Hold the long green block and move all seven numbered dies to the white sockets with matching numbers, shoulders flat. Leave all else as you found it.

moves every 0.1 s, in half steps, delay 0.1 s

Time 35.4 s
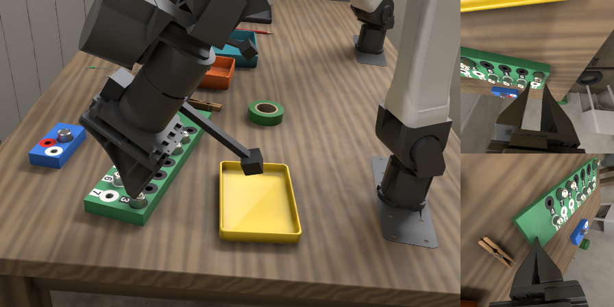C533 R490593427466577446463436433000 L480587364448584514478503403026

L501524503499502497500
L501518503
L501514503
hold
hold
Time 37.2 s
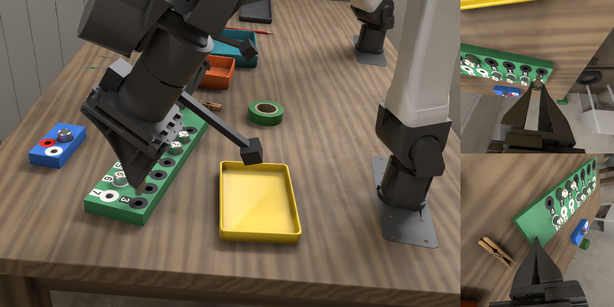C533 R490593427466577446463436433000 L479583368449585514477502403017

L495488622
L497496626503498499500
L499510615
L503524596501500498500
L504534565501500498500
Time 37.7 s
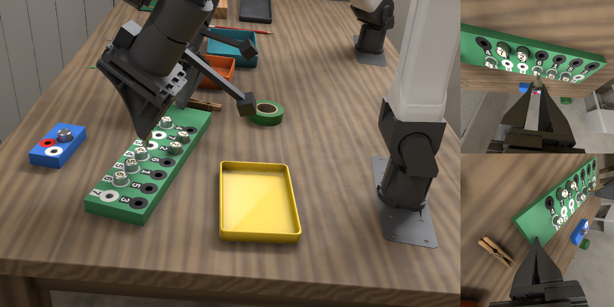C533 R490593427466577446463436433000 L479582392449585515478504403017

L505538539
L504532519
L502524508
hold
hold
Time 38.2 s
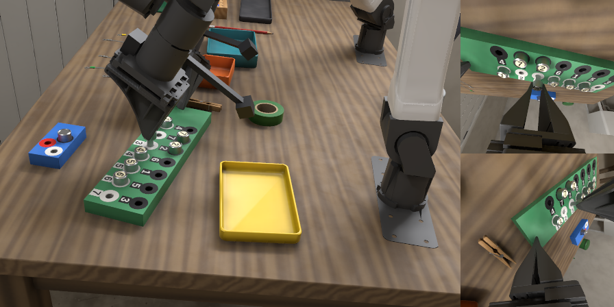C533 R490593427466577446463436433000 L479588399449585516477504403017

hold
L509518504500500493500
L514524507499502490500
L511520512503502492500
L509512516
L508510517505502496500
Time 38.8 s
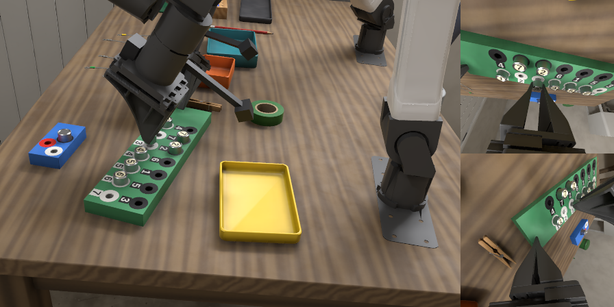C533 R490593427466577446463436433000 L479590399451586516477505403017

L507510519
L508520513
L508528506501502496500
L509526501499500497500
L509522501
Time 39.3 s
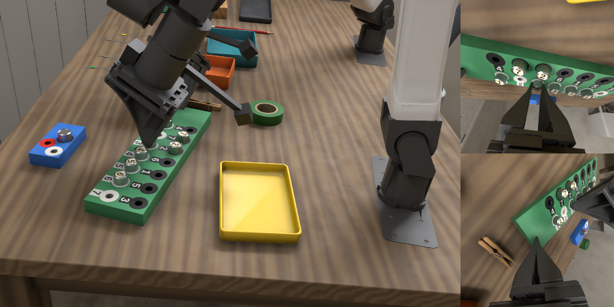C533 R490593427466577446463436433000 L479591399451586515477504403017

L509522501
hold
hold
L509522501499500494510
L509522501499500494508
hold
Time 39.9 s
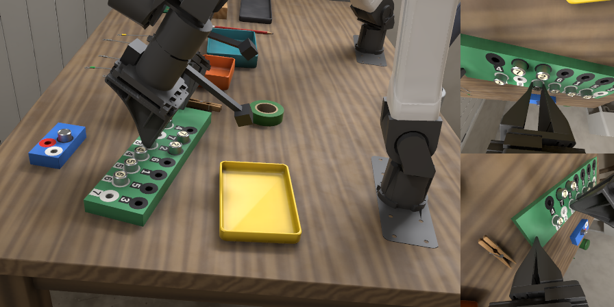C533 R490593427466577446463436433000 L479591399450585515478504403025

hold
L508504498501500498500
L508474496502500501500
L522460493501500503500
L542464487
L545476487
L539492488
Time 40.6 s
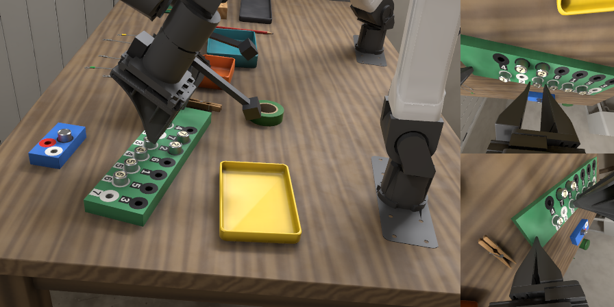C533 R490593427466577446463436433000 L482587398450585515478504403025

L526500491502500501500
L517504492
L511504495
hold
hold
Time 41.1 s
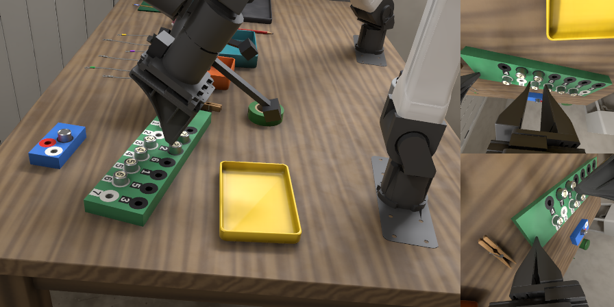C533 R490593427466577446463436433000 L488587396449585515478504403025

hold
L502512501
L503522499501502498500
L504526498
L500522500
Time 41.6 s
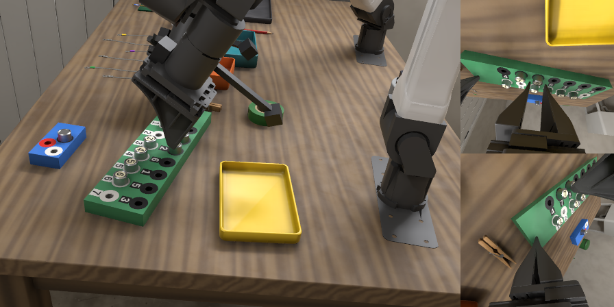C533 R490593427466577446463436433000 L489589396450585515478505403025

L502518501
L502514501
L501510498
hold
hold
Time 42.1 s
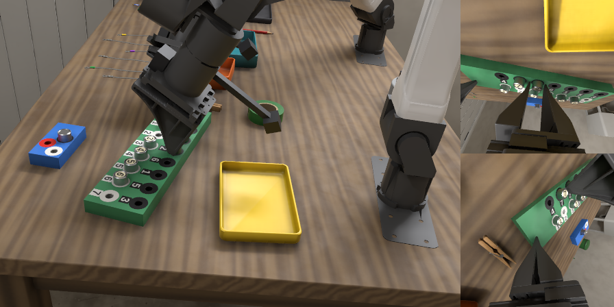C533 R490593427466577446463436433000 L489591396450585516478505403025

L503504499500500500474
hold
L503506499
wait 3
L500484500500500500500
L496464502501500503500
L491444510
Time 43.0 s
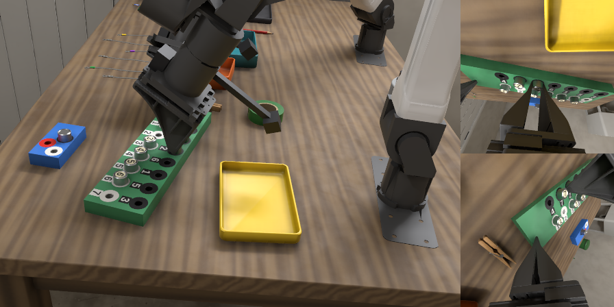C533 R490593427466577446463436433000 L489591396450585516477505403017

L482440524500500500500
L465458549
L455486564
L466518554
L483536532
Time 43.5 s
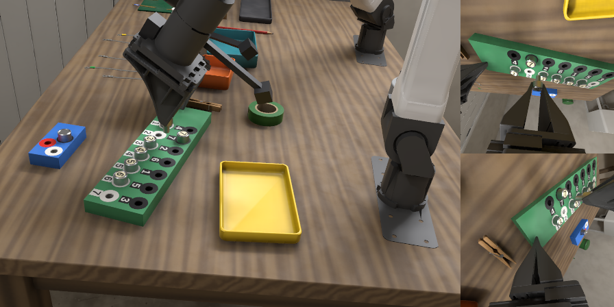C533 R490593427466577446463436433000 L484582403449585516477505403017

L491532513
L493522507
L498514503500500500500
hold
L502510501
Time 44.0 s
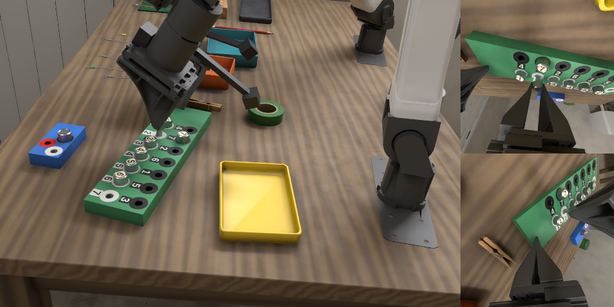C533 R490593427466577446463436433000 L482588407449585516477505403017

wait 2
L508516503499500494500
L513520506499502490500
L509520511501502491500
L506518516504502493500
L504516515
L504514515505502496500
L509520508502502497500
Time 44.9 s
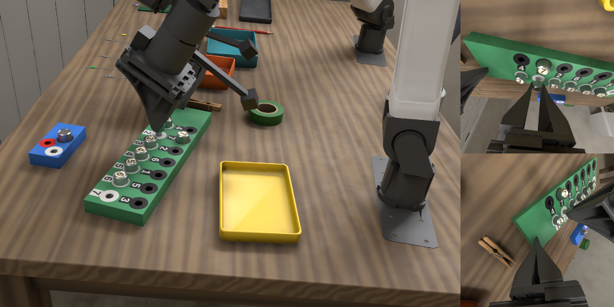C533 R490593427466577446463436433000 L481589407451586516477505403017

L511524502499500497500
L510524499
L510520499498500496500
L510516499
hold
hold
